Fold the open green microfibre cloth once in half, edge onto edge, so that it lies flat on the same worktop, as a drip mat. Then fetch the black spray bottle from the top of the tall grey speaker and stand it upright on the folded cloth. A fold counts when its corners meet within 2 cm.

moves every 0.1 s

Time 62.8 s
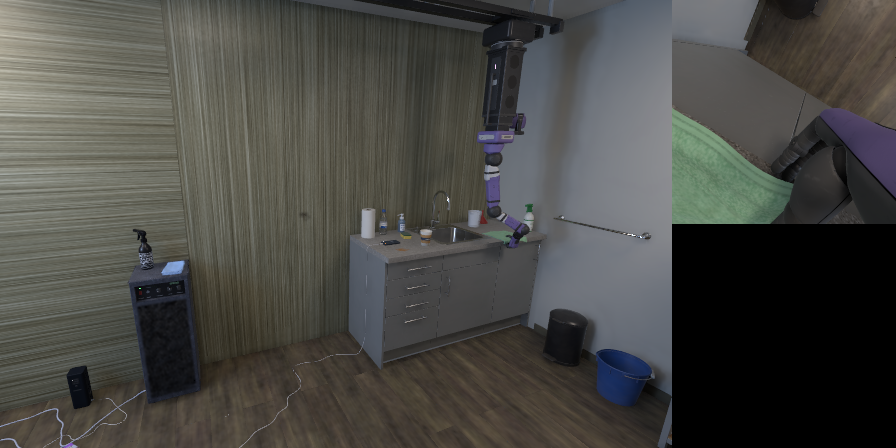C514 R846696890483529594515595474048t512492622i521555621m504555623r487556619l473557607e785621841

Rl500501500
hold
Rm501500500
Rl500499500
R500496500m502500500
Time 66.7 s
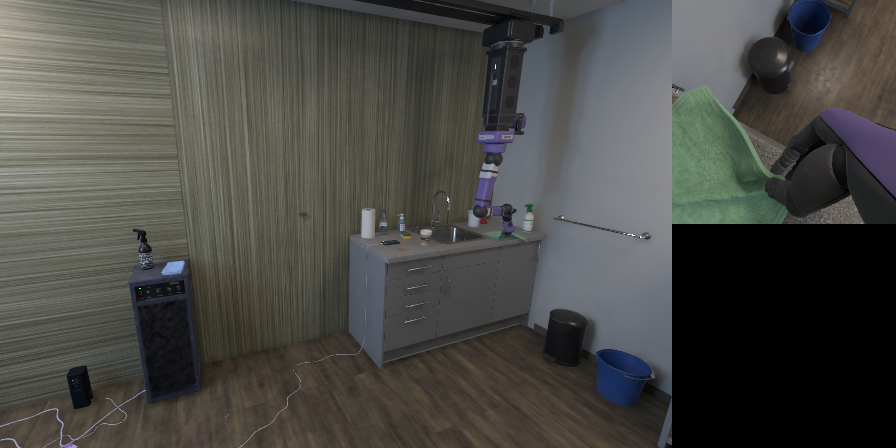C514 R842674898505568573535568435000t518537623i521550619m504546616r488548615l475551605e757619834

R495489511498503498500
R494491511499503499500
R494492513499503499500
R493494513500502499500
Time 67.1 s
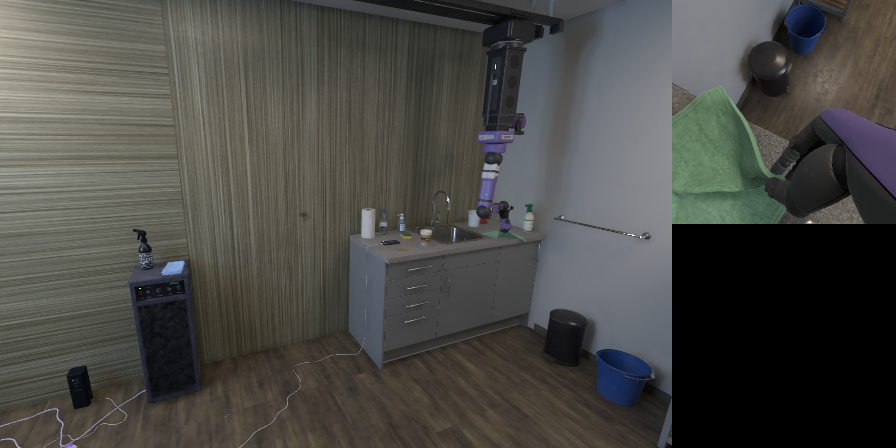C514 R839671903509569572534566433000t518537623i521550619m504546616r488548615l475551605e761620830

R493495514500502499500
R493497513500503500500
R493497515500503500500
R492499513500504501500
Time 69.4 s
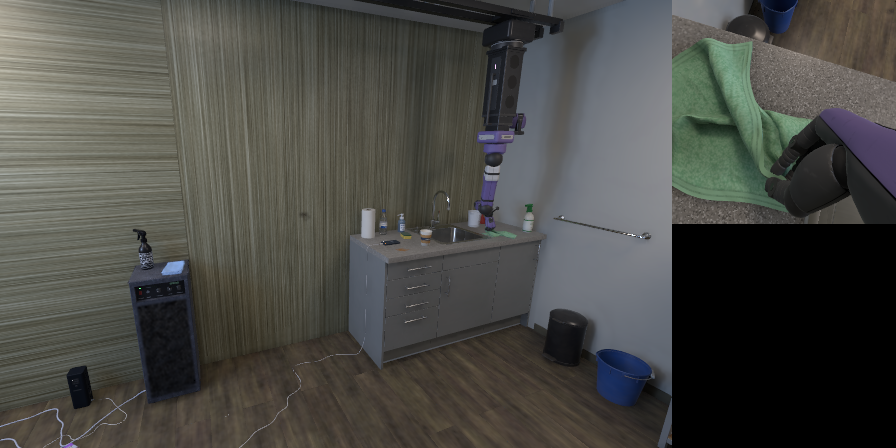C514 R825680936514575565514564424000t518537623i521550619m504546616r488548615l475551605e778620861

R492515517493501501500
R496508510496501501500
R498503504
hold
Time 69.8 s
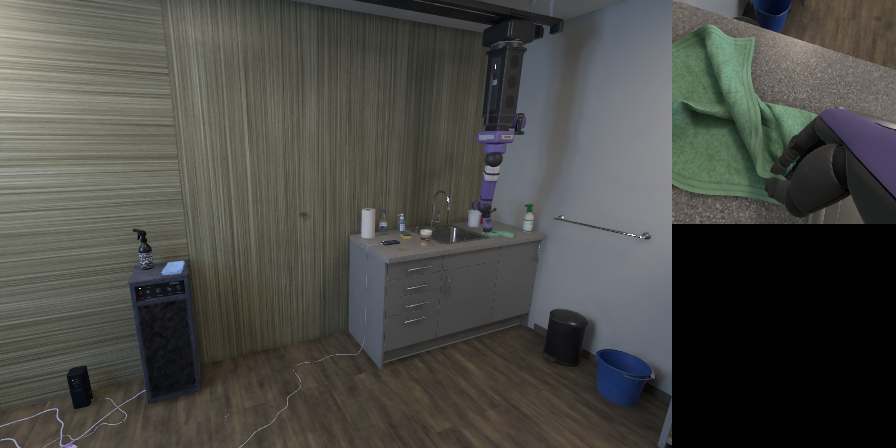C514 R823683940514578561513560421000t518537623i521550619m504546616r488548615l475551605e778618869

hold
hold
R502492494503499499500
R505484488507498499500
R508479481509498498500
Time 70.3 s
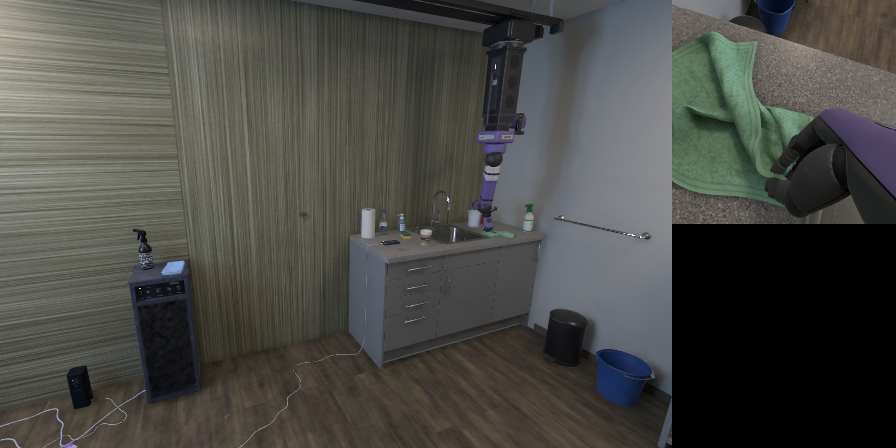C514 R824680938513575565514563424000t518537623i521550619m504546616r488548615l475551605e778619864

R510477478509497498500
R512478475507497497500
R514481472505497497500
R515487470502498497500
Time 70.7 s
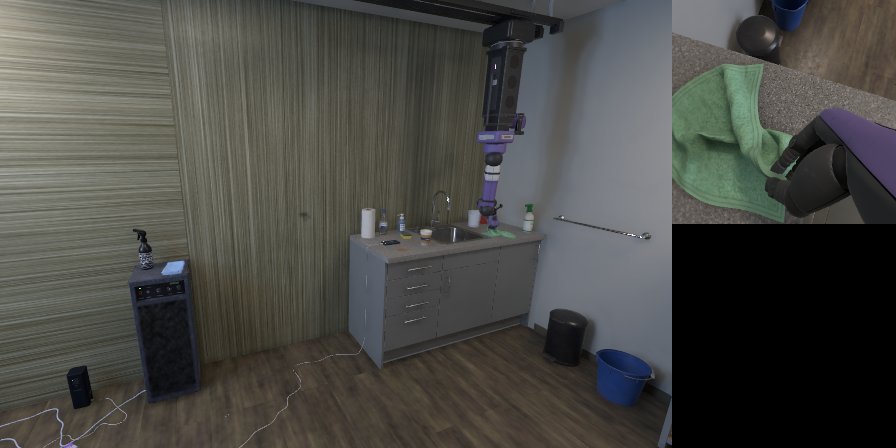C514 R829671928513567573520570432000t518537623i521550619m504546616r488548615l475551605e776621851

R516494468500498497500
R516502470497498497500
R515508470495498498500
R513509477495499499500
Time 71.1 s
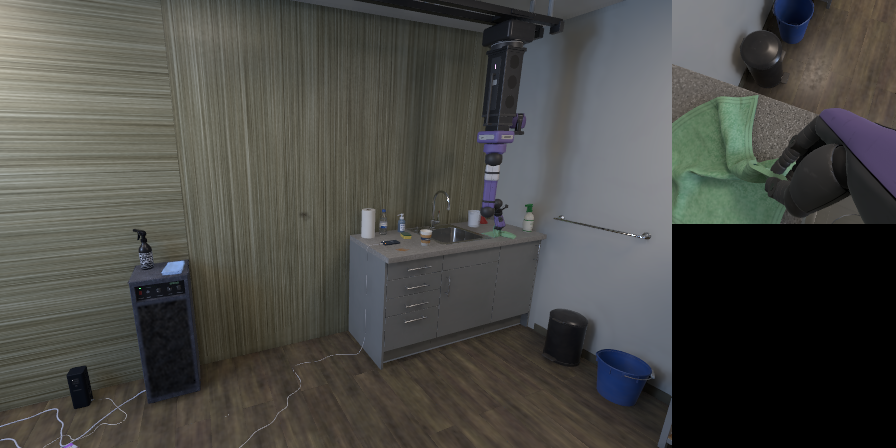C514 R836671915513569571524567430000t518537623i521550619m504546616r488548615l475551605e774622844

R510510481495499499500
R505507490
hold
hold
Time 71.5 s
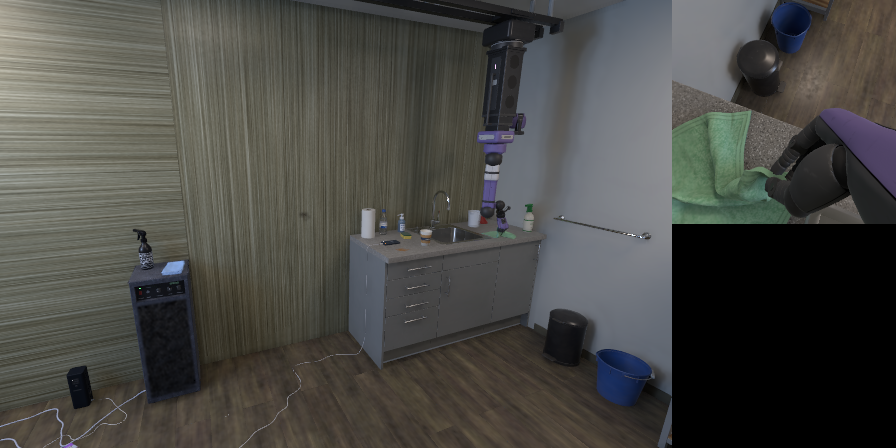C514 R838674910513572568526564428000t518537623i521550619m504546616r488548615l475551605e774622842

hold
hold
R497499509501501501500
R493498519502502502500
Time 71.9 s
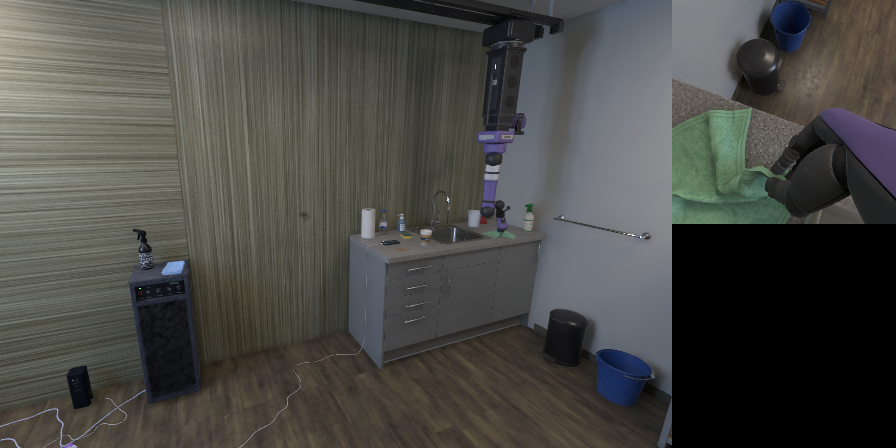C514 R838673912513571569524565428000t518537623i521550619m504546616r488548615l475551605e774622843

R490497528503503502500
R489499531502503502500
R488505532500503503500
R488510533499503503500
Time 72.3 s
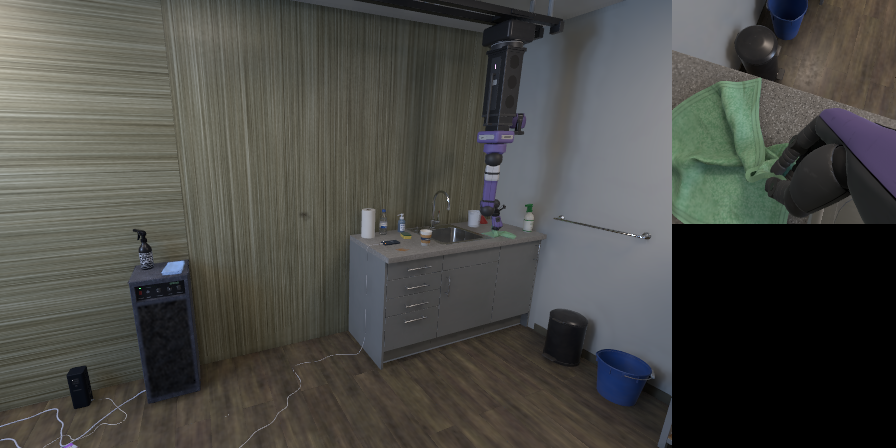C514 R833674925514571569519567428000t518537623i521550619m504546616r488548615l475551605e777621852

R489517528496503503500
R491520524493503503500
R493517521492502502500
R494513516493501501500
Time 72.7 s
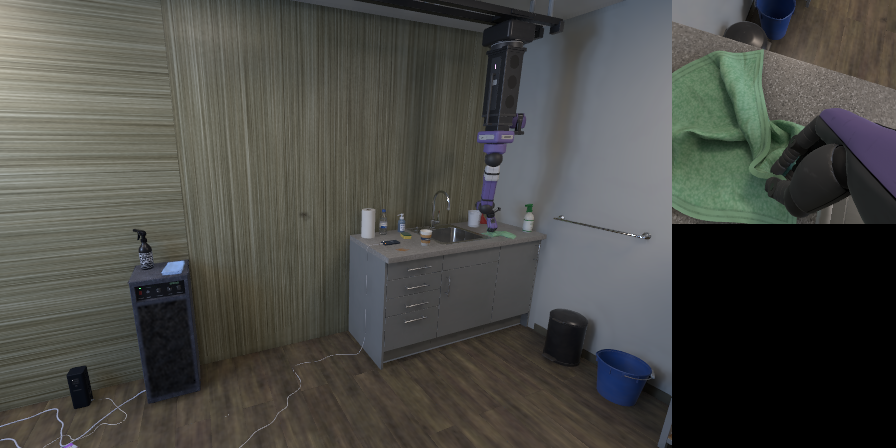C514 R829681935514577562514560422000t518537623i521550619m504546616r488548615l475551605e779619864

R496508509
R499503503499500501500
hold
hold
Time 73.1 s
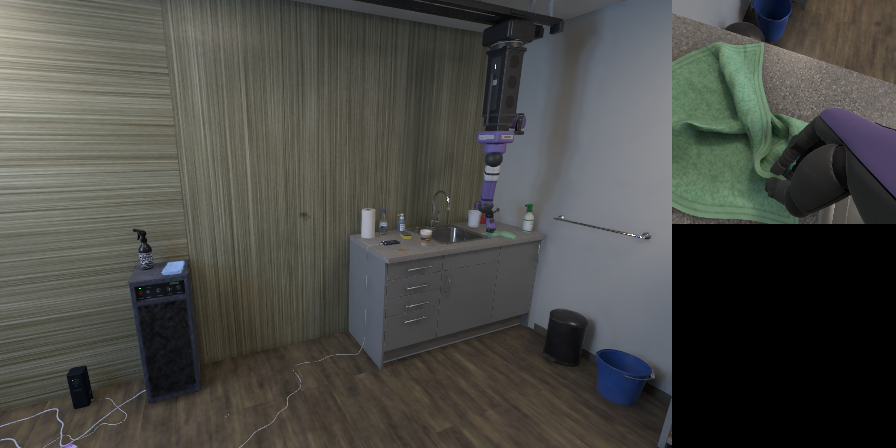C514 R828683936513578560514559420000t518537623i521550619m504546616r488548615l475551605e780618868

hold
Rt499493499
Rt498479500
Rt496470501
Rt497477501
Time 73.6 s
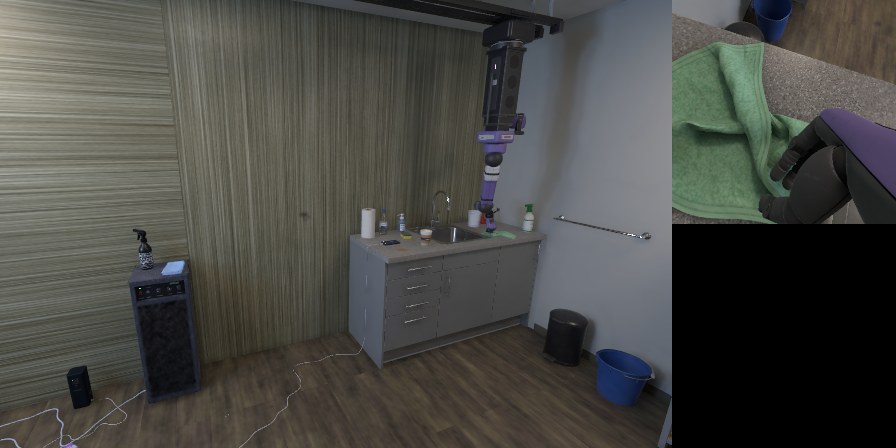C514 R828683936513578560514559420017t515514624i521545617m504545616r488548615l475551605e780618867

hold
Rt500498499
hold
Rt500501499
hold
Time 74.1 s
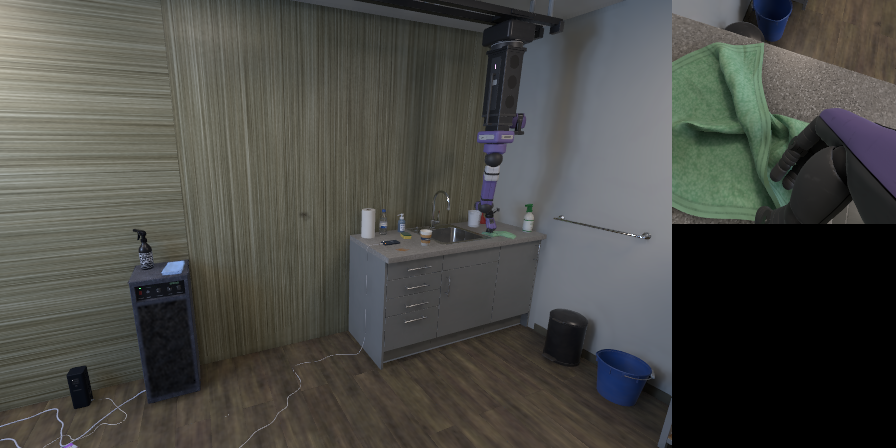C514 R828683936513578560514559420022t514509622i521545617m504545616r488548615l475551605e780618867

hold
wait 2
R500493498503500499500t501504500i500536506m499532507r499532504l497531501
R501485496506499499500l497528502
R507477496508497498500
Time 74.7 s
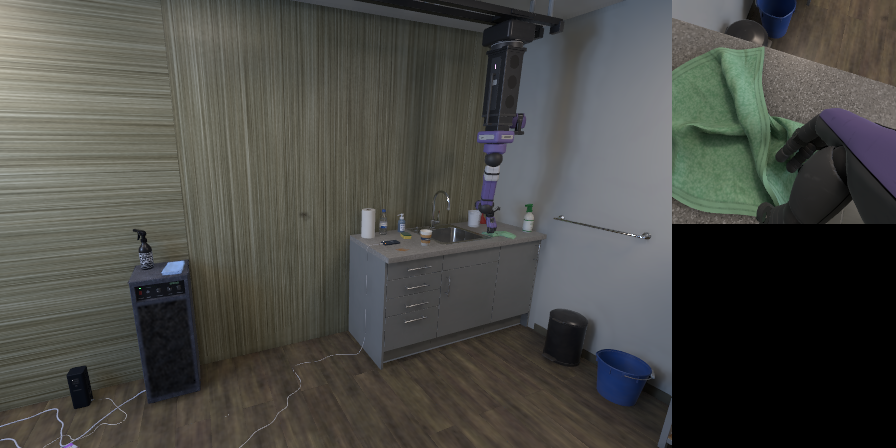C514 R829679935514575565515563424048t515512622i521576623m503573623r487576620l472576607e779619865

R518474498509495497500i500511500m501513500r500511500l500511498
R534482500504493496500m501507500
R547494500498493497500
R553502504494493499500
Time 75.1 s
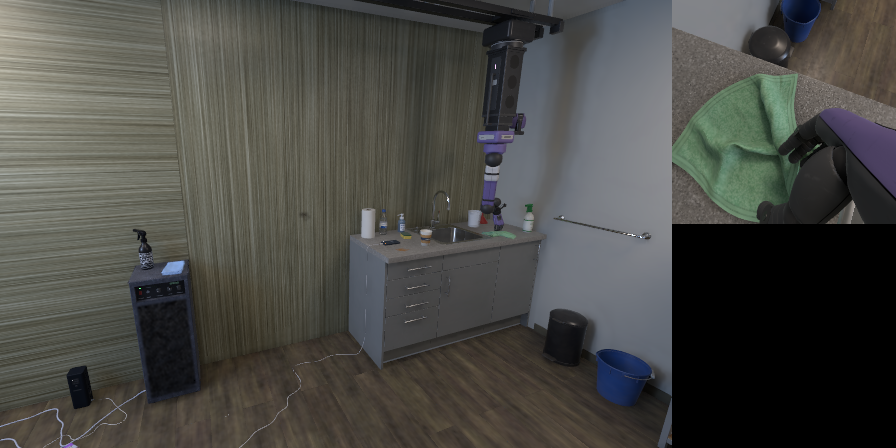C514 R844673936510572568525565428055t515513622i521582623m504582623r487582620l472584606e782619863

R549510501492494501500
R532516500491495502500
R515518501492497502500
R504513500
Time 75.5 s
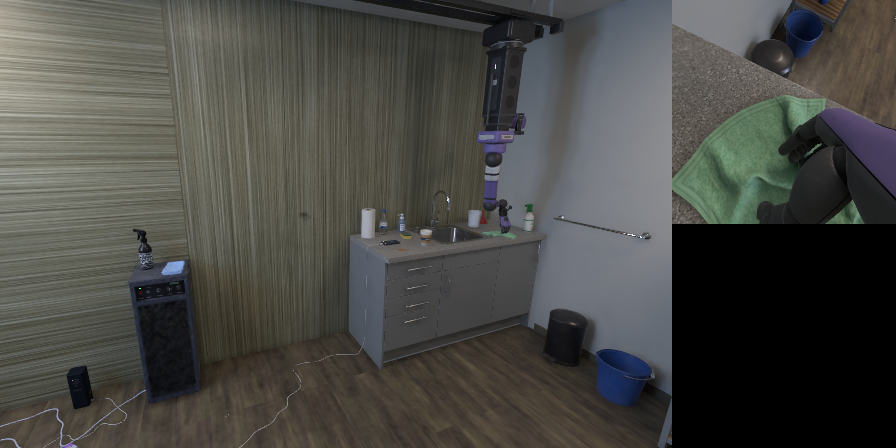C514 R855679936504580560528557422055t515513622i521582623m504582623r487583620l472584606e790615872

hold
R500501499500500500500
hold
hold
hold
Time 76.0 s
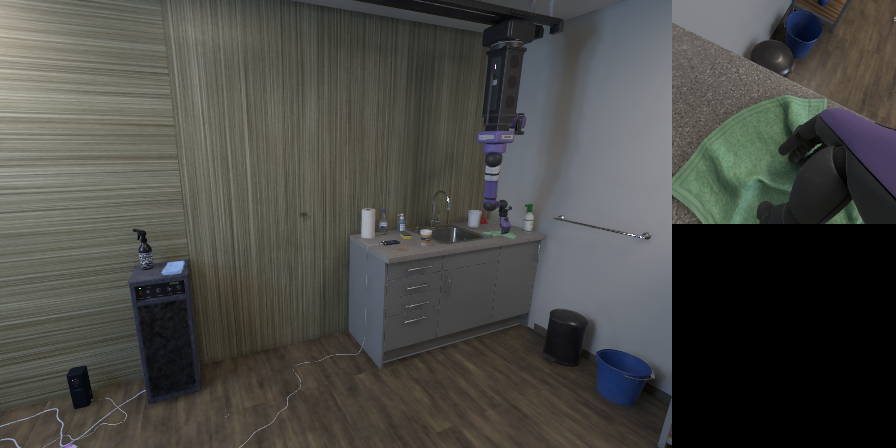C514 R855680935504580560528557422055t515513622i521582623m504582623r487583620l472584606e791615872

R500502500
R500504500
R499506500
R499505500
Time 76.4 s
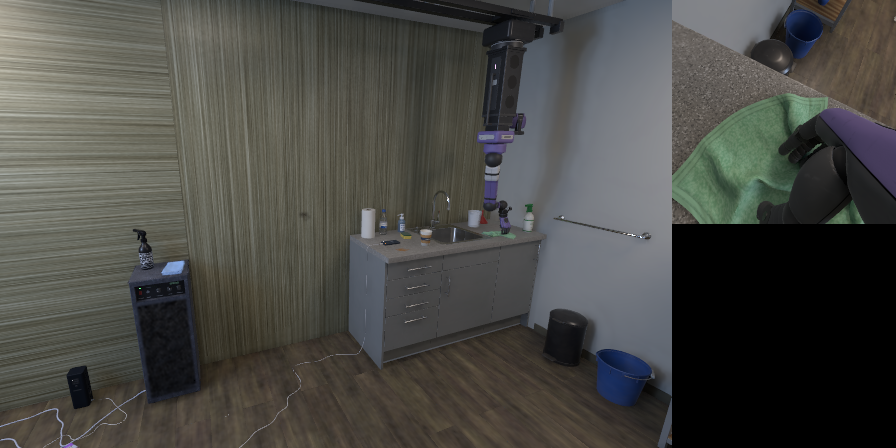C514 R855681936504580560528557422055t515513622i521582623m504582623r487583620l472584606e791616872

R500505500
R501505500
R500506500
R499499500r500503500
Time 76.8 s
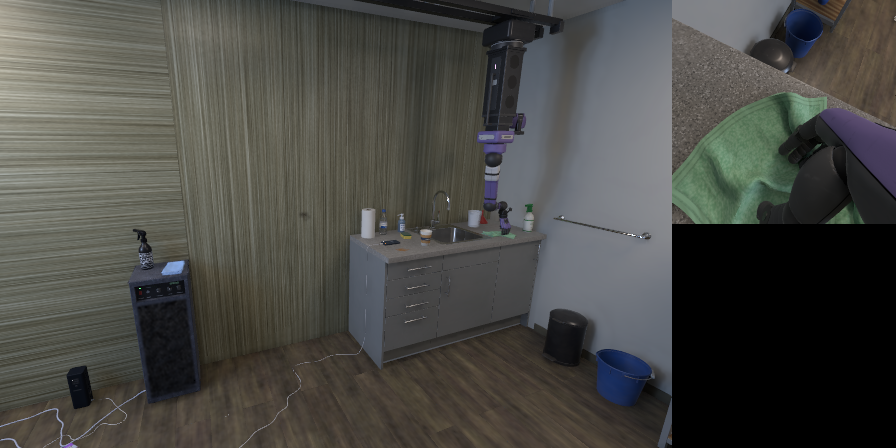C514 R856683936504580559528556422054t515513622i521582623m504581623r488578619l472584606e791616871

Rr500505500
Rm500502500r500506500
R500500499m500501500r500504500
hold
hold
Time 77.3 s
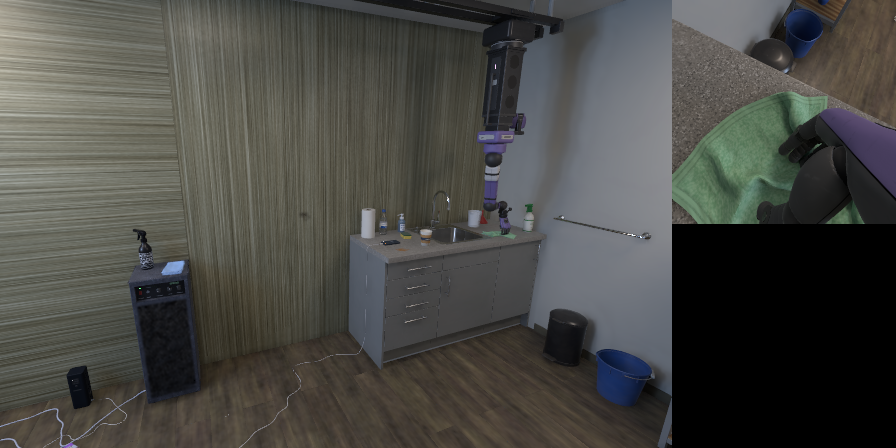C514 R855682936504580560528556422055t515513622i521582623m504583623r488583619l472584606e790616871

hold
R503501491
R507501483r499504500
R509502477
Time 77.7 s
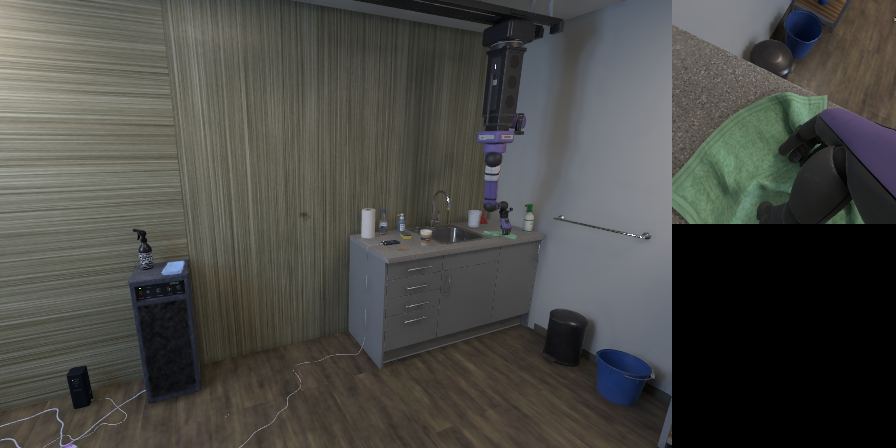C514 R857682932504580560528556422055t515513622i521582623m504583623r488582619l472584606e790616869

R508500480
R505494486503498499500
R502487493507496497500
R502480494509493495500r500501500
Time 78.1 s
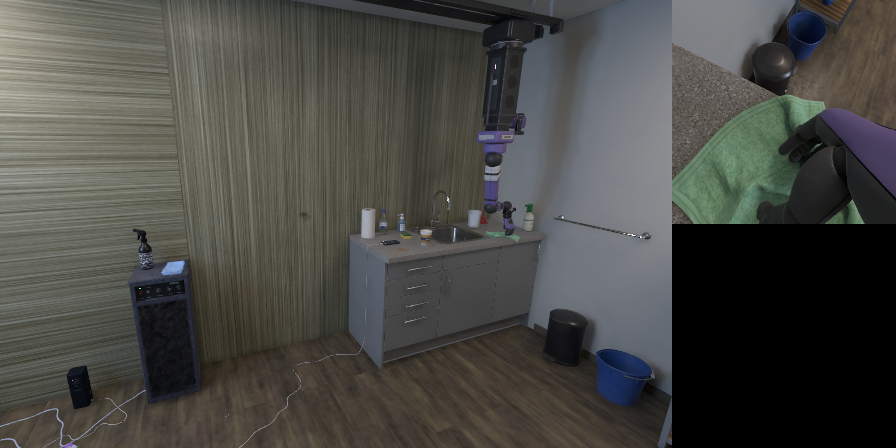C514 R859680927504577563531559426055t515513622i521582623m504583623r487586619l472584606e788618862

R503478490509492494500r501498500
R505485481507493494500r501497500
R506495473504494496500
R507500471503494497500
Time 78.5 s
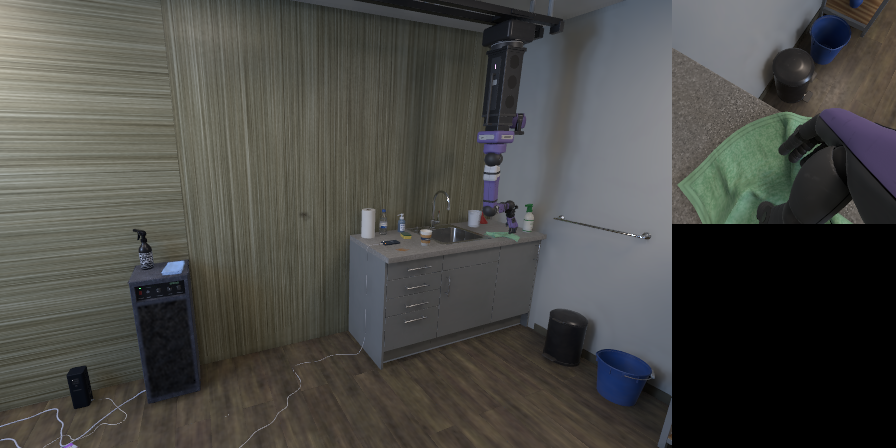C514 R861674919502571570542563435055t515513622i521582623m504583623r488584619l472584606e781621850

R508501472503494497500
R507502471503494498500
R508503471503494498500
R509503471504493498500
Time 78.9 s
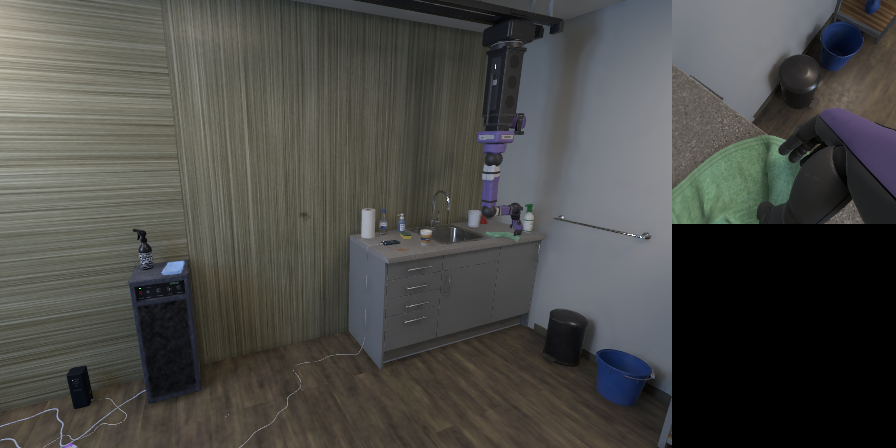C514 R865674907499568573549564441055t515513622i521582623m504583623r488583619l472584606e777622844

R507503471505493499500
R508503470505492500500
R509504470506491500500
R508510470508491503500
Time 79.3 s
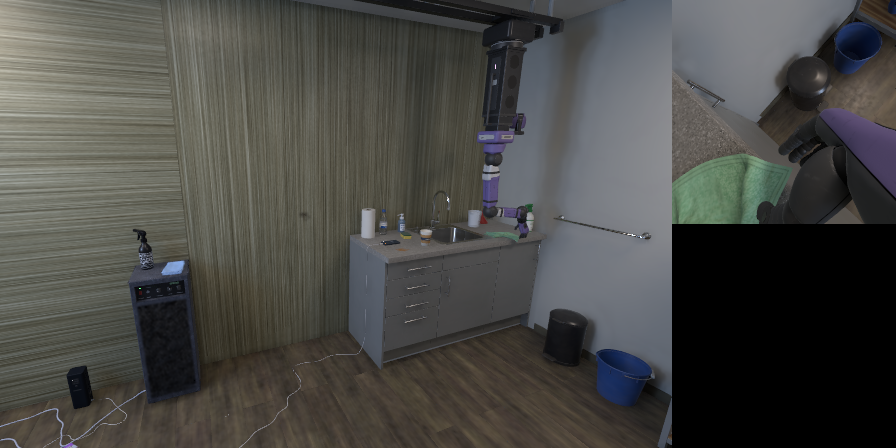C514 R868676895492563577556567451055t515513622i521582623m504583623r488583619l472584606e780621844

R506517472510491507500
R503522481511493511500
R500524492511496514500
R497524500510499516500
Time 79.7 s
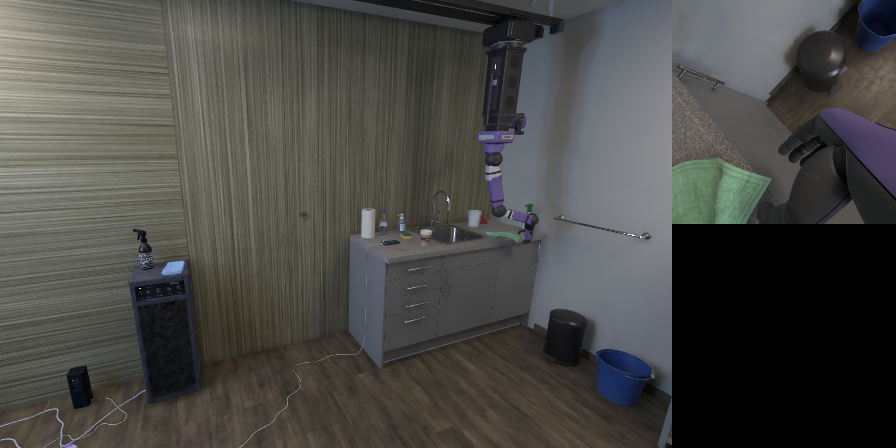C514 R869684887477548585549581467055t515513622i521582623m504583623r488583619l472584606e795619841

R497522502509502516500
R497520503508504516500
R496519503507506517500
R497517503505507517500
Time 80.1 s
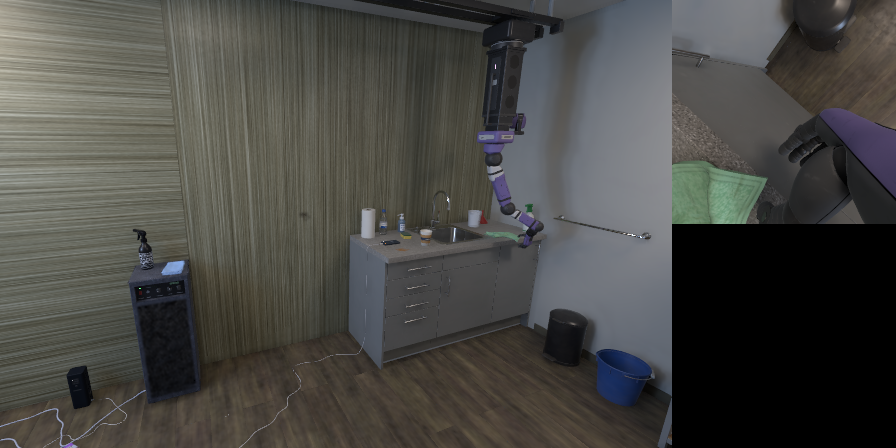C514 R868691888472531591527593477055t515513622i521582623m504583623r488583619l472584606e809614838

R496516504503508516500
R497513504502507513500
R497510503501505509500
R499505501500503504500
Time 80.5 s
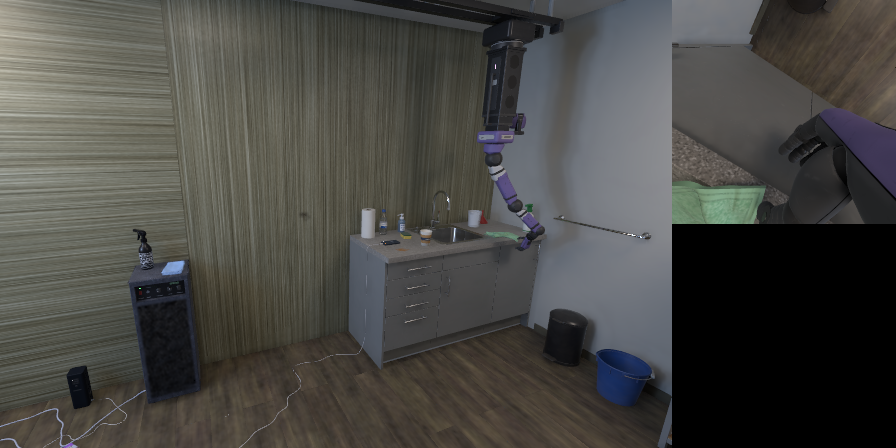C514 R867696890476522595507598479055t515513622i521582623m504583623r488583619l472584606e820609836

hold
hold
hold
Rt499492499i500493500m500494500r500494500l500493501
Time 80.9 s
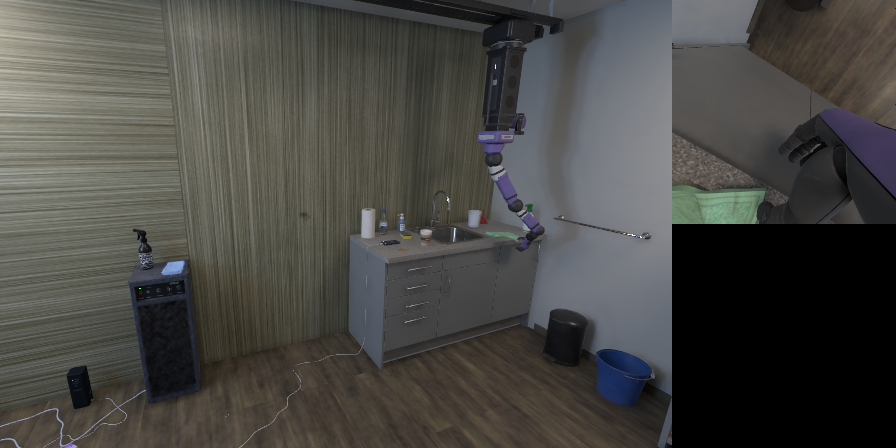C514 R867697890477522595506598479055t515512622i521582623m504583623r488583619l472584606e820609836

Rt498486500i501494501m499493502r498492501l498486502
Rt498485500i502493501m499493502r497494502l497491502
Rt498487500i501493501m499493502r498494502l497493501
Ri500493500m500493501r500494501l498494501
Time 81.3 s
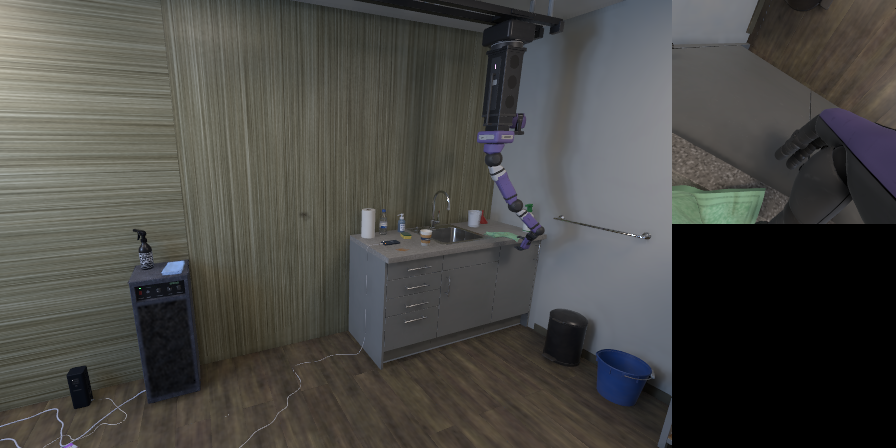C514 R867697890477522595506597478063t512495622i522573624m503573625r485574621l469572608e819609836

Ri499491500m500493501r501492500l500493500
Ri499490499m500491500r501491500l501494500
Ri499489499m501490499r501491499l502494500
Ri499490498m501489498r501490499l502495500
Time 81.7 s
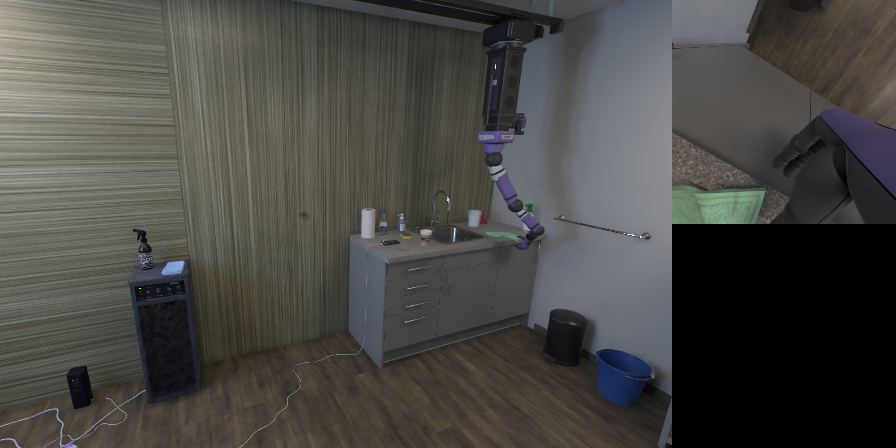C514 R867697890477522595506597478053t512493622i521560622m504562625r487563621l470563608e819609836

Rm501492498r501491498l502494500
Rl502495499
Rm500498499
R500500501
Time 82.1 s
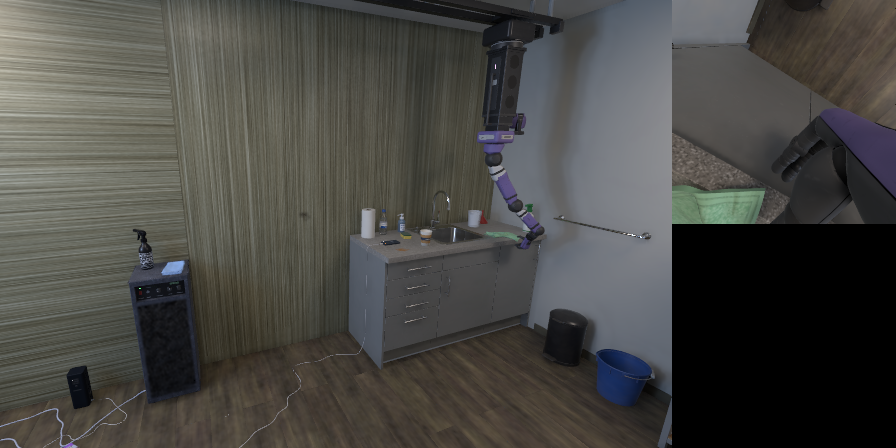C514 R867697890477522595506597478048t512493622i521556621m504556623r487556619l472558607e819609836

R498500508l501498500
R495499516l501497500
R493498520l500499500
R494496518l499501500
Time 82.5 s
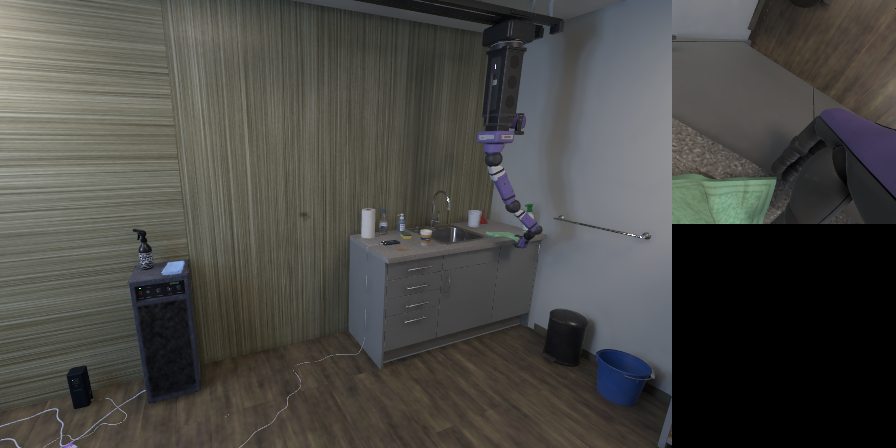C514 R865696896477522595506597478048t512493622i521556621m504555623r487556619l473556607e817611839

R498492511
R500488504
R501487498
R500489498
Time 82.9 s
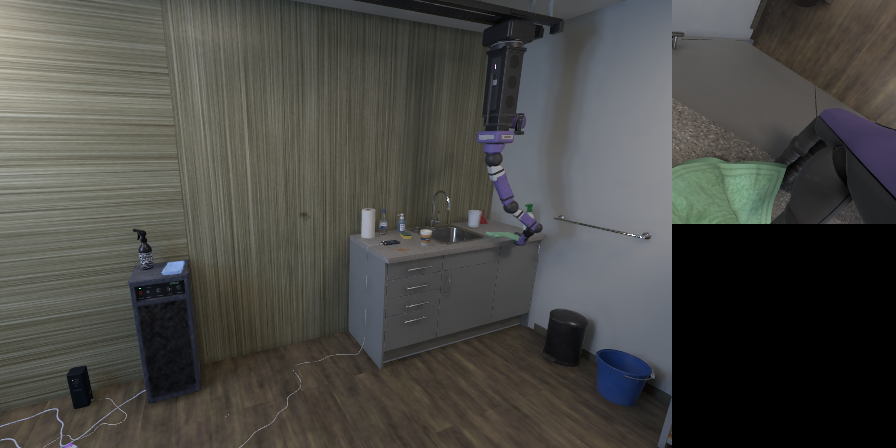C514 R865692898477523595506597478048t512493622i521556621m504555623r487556619l472557608e814613840

R500493498
hold
hold
hold
Rt501506500i500495499m500493496r501492496l502496499
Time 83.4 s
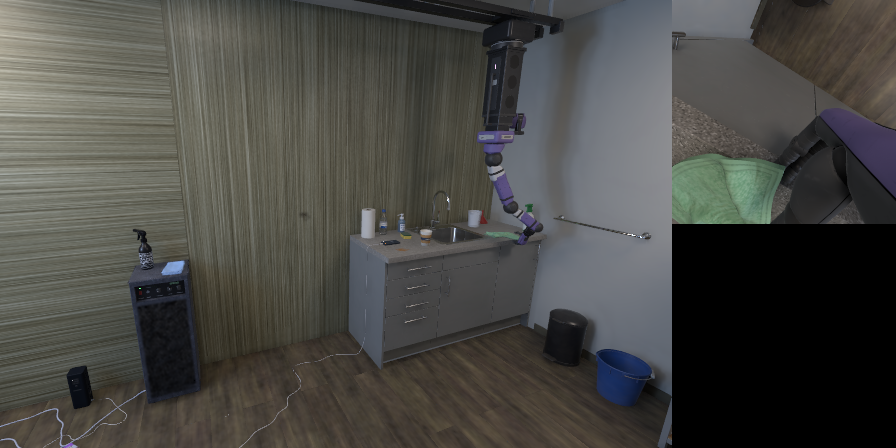C514 R865690897477522595506597478048t512493622i521556621m504555623r488556619l472557608e813613840

Rt502512501m500492495
Rt502522504
Rt503532502i501500500m501495496l502497499
Rt504532499i500501500l502497499
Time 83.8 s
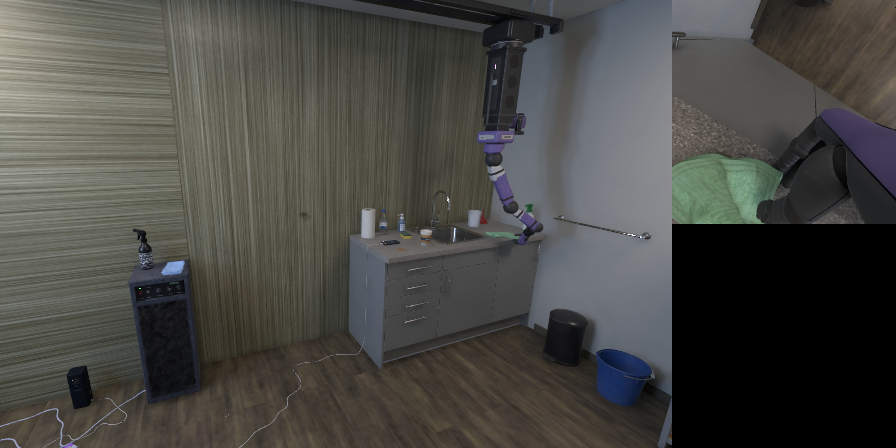C514 R865690897477522595506597478014t515520625i521552620m505546617r488548615l475552606e813613840

Rt505531495
Rt504521494i500499499
Rt502512496i500496498
Ri500493497
Ri499491496
hold
